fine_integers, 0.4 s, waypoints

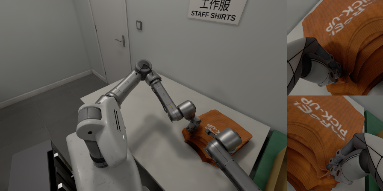R 590 -136 61, -17 0 -98, 98 0 -17, 0, tips 19 51 131, 27 55 136, 6 43 131, -11 51 131. L 587 61 52, -18 1 -98, -98 1 18, 0, tips 19 -52 132, 27 -57 137, 6 -43 131, -11 -51 132. Base. Camera 52 -257 792, 40 67 -63, 85 -53 -2
58974,-13623,6146,-21346,-21258,1866,0,1891,5085,13055,2673,5496,13595,567,4332,13150,-1147,5132,13113,58686,6098,5178,21231,-21415,-1953,0,1897,-5204,13201,2658,-5677,13654,593,-4320,13079,-1145,-5122,13151,0,0,0

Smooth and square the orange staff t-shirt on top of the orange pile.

58318,-13647,6081,-21343,-21256,1875,0,2167,7761,11500,1826,3052,12327,521,3940,12894,-1147,5090,13106,58271,6084,5023,21223,-21413,-1969,27,2250,-8324,11318,1918,-3024,12363,507,-4002,12887,-1146,-5127,13156,-3,-4,-3
